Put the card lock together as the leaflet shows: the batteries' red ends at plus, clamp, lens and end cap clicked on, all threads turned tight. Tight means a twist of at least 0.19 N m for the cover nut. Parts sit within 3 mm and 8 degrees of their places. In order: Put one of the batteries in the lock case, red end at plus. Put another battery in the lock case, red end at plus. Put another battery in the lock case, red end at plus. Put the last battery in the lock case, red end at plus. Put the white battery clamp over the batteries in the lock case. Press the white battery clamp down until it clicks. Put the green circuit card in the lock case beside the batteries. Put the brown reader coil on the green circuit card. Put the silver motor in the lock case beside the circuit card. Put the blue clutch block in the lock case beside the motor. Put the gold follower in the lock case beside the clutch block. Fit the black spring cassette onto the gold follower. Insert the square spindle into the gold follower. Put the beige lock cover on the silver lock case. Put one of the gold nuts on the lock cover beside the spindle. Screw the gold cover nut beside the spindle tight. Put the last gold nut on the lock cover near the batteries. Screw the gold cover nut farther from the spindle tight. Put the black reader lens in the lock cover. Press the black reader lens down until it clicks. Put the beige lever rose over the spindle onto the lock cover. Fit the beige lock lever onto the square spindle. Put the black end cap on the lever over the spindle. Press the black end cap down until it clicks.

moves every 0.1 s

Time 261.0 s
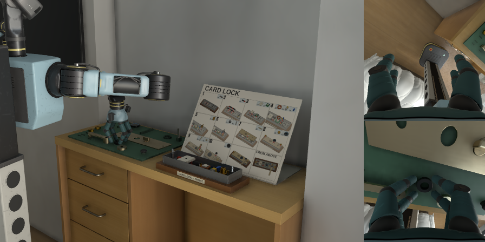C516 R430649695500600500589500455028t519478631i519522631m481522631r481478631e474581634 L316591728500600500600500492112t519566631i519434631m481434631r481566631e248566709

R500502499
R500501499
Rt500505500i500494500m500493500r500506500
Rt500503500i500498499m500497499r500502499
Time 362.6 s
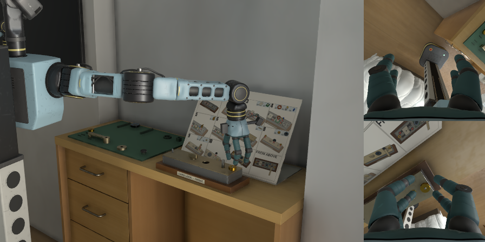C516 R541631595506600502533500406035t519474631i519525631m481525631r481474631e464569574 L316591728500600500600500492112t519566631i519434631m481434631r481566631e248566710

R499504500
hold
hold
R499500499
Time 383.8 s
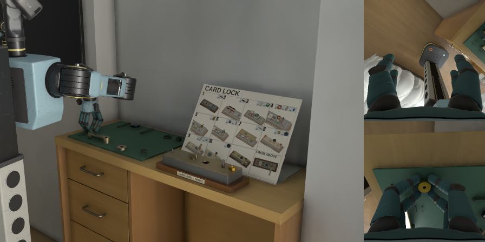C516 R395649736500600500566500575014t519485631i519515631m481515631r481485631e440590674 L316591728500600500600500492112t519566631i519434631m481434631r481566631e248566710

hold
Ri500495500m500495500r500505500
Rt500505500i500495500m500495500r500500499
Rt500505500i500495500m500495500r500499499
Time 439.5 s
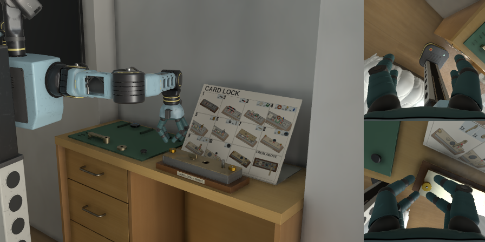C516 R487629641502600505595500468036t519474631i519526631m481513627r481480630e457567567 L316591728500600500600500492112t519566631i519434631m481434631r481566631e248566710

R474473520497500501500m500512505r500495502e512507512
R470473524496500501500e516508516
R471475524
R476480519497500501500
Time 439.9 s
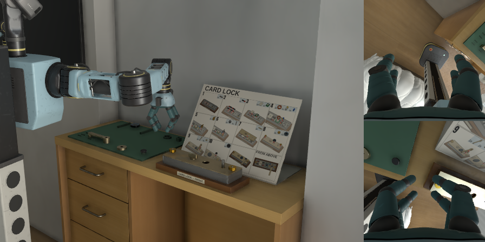C516 R478620648502600502595499468031t519476631i519523631m481522631r481477631e462569572 L316591728500600500600500492112t519566631i519434631m481434631r481566631e248566710

R483487513
R489492507
R494496503
R497498501500500501500
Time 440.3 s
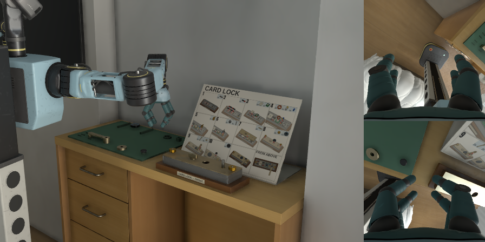C516 R474618651501600500595499468031t519476631i519523631m481522631r481477631e464570575 L316591728500600500600500492112t519566631i519434631m481434631r481566631e248566710

hold
hold
hold
B502504496
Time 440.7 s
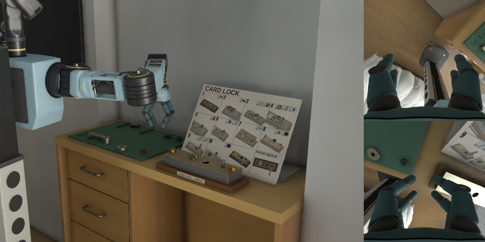C516 R474618651500600500595500468031t519476631i519523631m481522631r481477631e465570576 L316591728500600500600500491112t519566631i519434631m481434631r481566631e248566710

B509514484
B518527470
B523535460
B523536459
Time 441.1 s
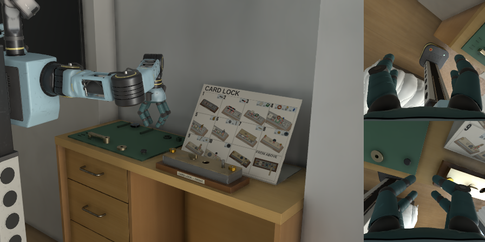C516 R469617652500600500592500460031t519476631i519523631m481522631r481477631e455570577 L319591743500600500598500483112t519566631i519434631m481434631r481566631e249566726

B519529468
B510516483
hold
hold
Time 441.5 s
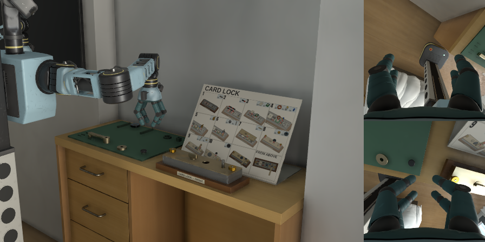C516 R467618652500600500590500456031t519476631i519523631m481522631r481477631e447570578 L320591750500600500598500478112t519566631i519434631m481434631r481566631e251566741

hold
hold
hold
hold
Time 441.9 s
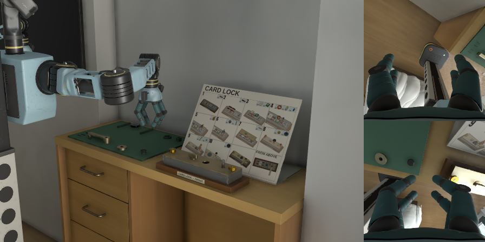C516 R467618652500600500590500456031t519476631i519523631m481522631r481477631e447570578 L321591750500600500598500478112t519566631i519434631m481434631r481566631e251566740

hold
hold
R496502513500495500500t500494500i500507500m500507500r500493500
R493504530500489500500
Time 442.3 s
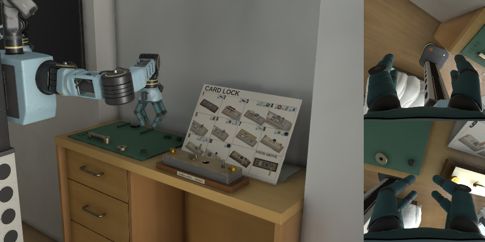C516 R466618654500600500591500458035t519474631i519525631m481525631r481475631e448570579 L321591749500600500598500478112t519566631i519434631m481434631r481566631e251566740

R488506551500482500500i500506500
R485508564500477500500
R482509571500474500500
R481510574501473500500
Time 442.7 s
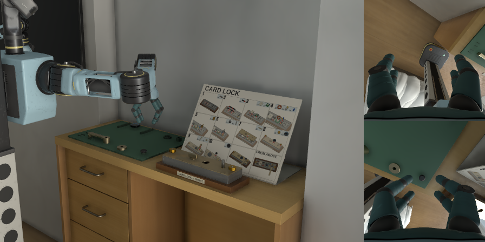C516 R462621674500600499598500482043t519470631i519529631m481529631r481470631e459573596 L321591750500600500598500478112t519566631i519434631m481434631r481566631e251566740

R481510575501472500500
R481510575501472500500e516512577
R481510575502472499500e509508575
R481511575502472499500
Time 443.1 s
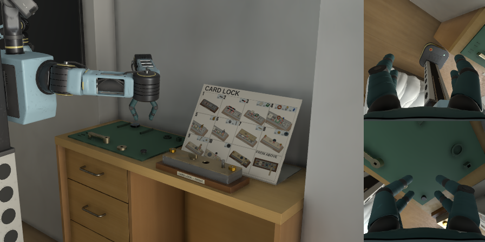C516 R456624699500600499599501513043t519470631i519529631m481529631r481470631e465577621 L321591750500600500598500478112t519566631i519434631m481434631r481566631e251566740

R481511575502473499500
R481512575501473500500
R482513575501473500500
R482513575502472499500
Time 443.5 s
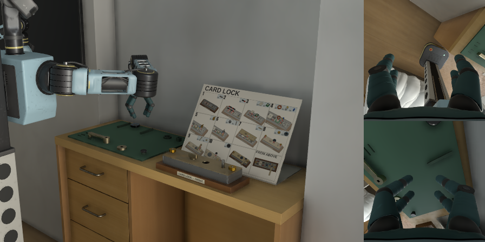C516 R450628723499600498590502543043t519470631i519529631m481529631r481470631e462579646 L321591750500600500598500478112t519566631i519434631m481434631r481566631e251566740

R482514574502472499500
R482515572502473499500
R484516564502476499500
R487517554502480499500
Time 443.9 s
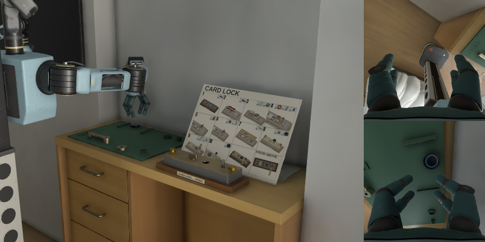C516 R444634746499600498574502567043t519470631i519530631m481529631r481470631e450580668 L320591750500600500598500478112t519566631i519434631m481434631r481566631e251566740

R491515538502486499500
R495512523502491499500
R499509510
R501507503
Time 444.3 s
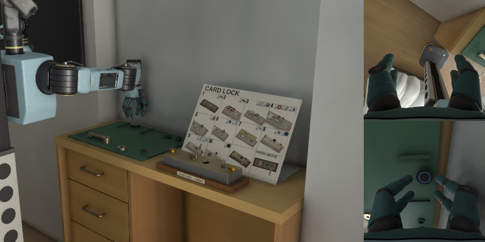C516 R442638755500600499567501574043t519470631i519530631m481529631r481470631e440581678 L320591750500600500598500478112t519566631i519434631m481434631r481566631e251566740

R501505500
hold
R500501499
hold
hold
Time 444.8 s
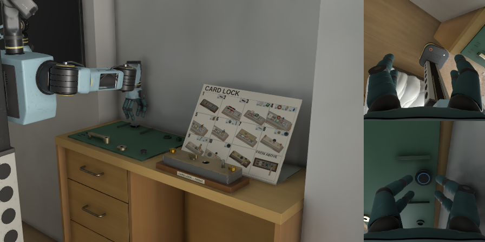C516 R443639755500600500567500574043t519470631i519530631m481529631r481470631e440581678 L320591750500600500598500478112t519566631i519434631m481434631r481566631e251566740

hold
hold
R501499498
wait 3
R500508497501499500500
R499517497
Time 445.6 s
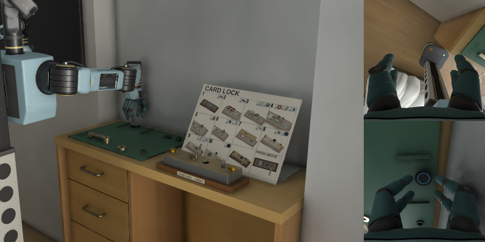C516 R443640755500600500566500575043t519470631i519530631m481529631r481470631e440581678 L320591750500600500598500478112t519566631i519434631m481434631r481566631e251566740

R498522497
R498521498
R499518498
R499513498
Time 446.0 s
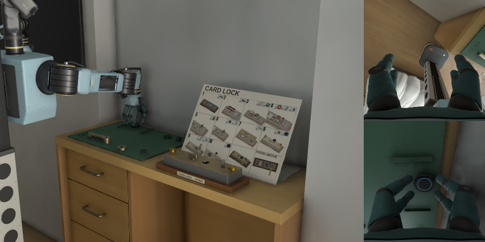C516 R442647754500600500566500575043t519470631i519530631m481529631r481470631e440585678 L320591750500600500598500478112t519566631i519434631m481434631r481566631e251566740

R500509498
R500505499
R500503499
hold
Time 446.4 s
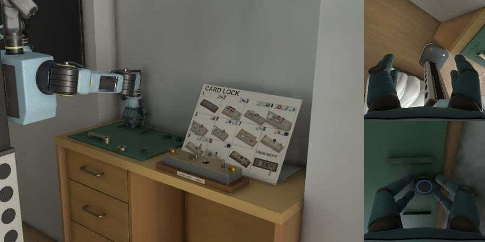C516 R442649755500600500566500575043t519470631i519530631m481529631r481470631e439586678 L320591750500600500598500478112t519566631i519434631m481434631r481566631e251566740

hold
Rt500506500i500494500m500494500r500506500
Rt500502500i500497500m500498500r500503500
Rt500506499i500491499m500492499r500509499
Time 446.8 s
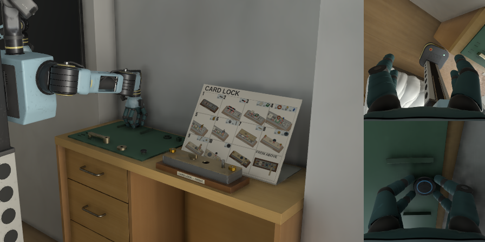C516 R442649755500600500566500575037t519474631i519526631m481526631r481473631e439586678 L320591750500600500598500478112t519566631i519434631m481434631r481566631e251566740

Rt500505500i500495500m500495500r500505500
Ri500495500r500505500
Rt500501500i500501500m500496500r500499500
Rt500502499i500496499r500504499
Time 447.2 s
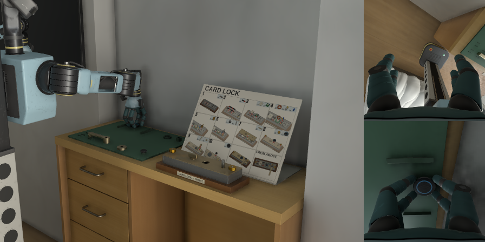C516 R442649755500600500566500575032t519477631i519524631m481522631r481476631e439586678 L320591750500600500598500478112t519566631i519434631m481434631r481566631e251566740

Rt500506498i500489497m500491497r500510497
Rt500510497i500484495m500487496r500515495
Rt500507498i500488497m500490497r500511497
R500499498
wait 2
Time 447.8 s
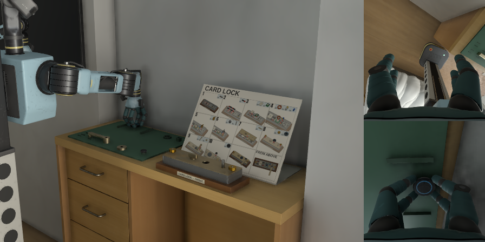C516 R442649754500600500566500575028t519478630i519522631m481521630r481478630e439586678 L320591750500600500598500478112t519566631i519434631m481434631r481566631e251566740

R500497498
R500494498
R500490499
R500488499
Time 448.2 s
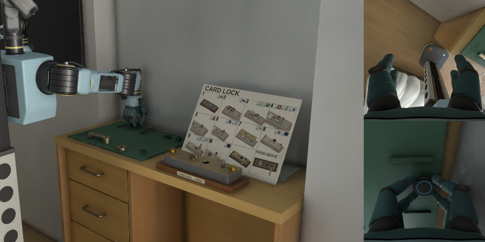C516 R442647754500600500566499575028t519478630i519522631m481521630r481478630e440585678 L320591750500600500598500478112t519566631i519434631m481434631r481566631e251566740

R500486498
R500485498
R501486498
R500490499
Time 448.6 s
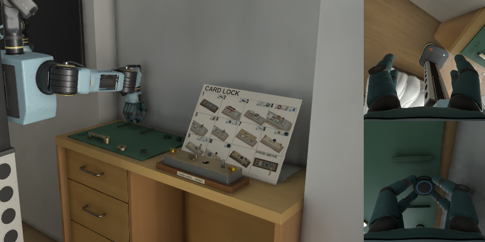C516 R442643754500600500566499575028t519478630i519522631m481521630r481478630e440583677 L320591750500600500598500478112t519566631i519434631m481434631r481566631e251566740

R500494499
hold
hold
hold
R504488489500503500500
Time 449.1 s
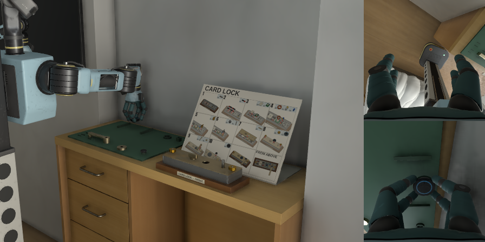C516 R442642755500600500566500575028t519478630i519522631m481521630r481478630e440583677 L320591750500600500598500478112t519566631i519434631m481434631r481566631e251566740

R510477479500506500500
R519469461500512500500
R527469445500516501500t499507498i500487496m500489497r500512497
R533474433500520501500t499508498i500485495m500487496r500513496
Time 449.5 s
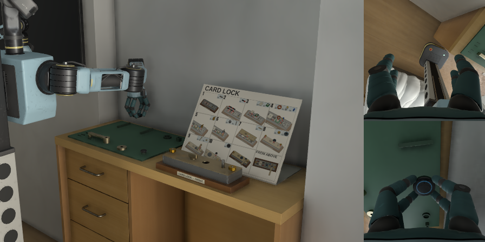C516 R447634745501600501574499568028t519478630i519522631m481521630r481479630e451580668 L320591750500600500598500478112t519566631i519434631m481434631r481566631e251566740

R536479427500522501500t499509497i500484494m500486495r500515495
R536484425499523500500
R536487425499523500500
R537490424499523500500i500485495
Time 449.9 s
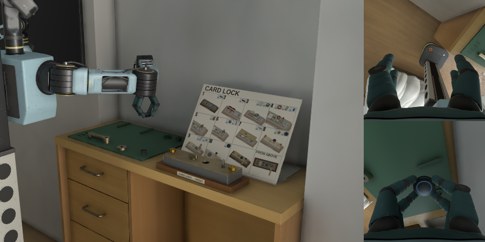C516 R459628722501600502588498548027t519478630i519521630m481520630r481479630e463579645 L320591750500600500598500478112t519566631i519434631m481434631r481566631e251566740

R537492424499524501500
R537493424499524501500
R537494424499524501500
R537495424498523500500
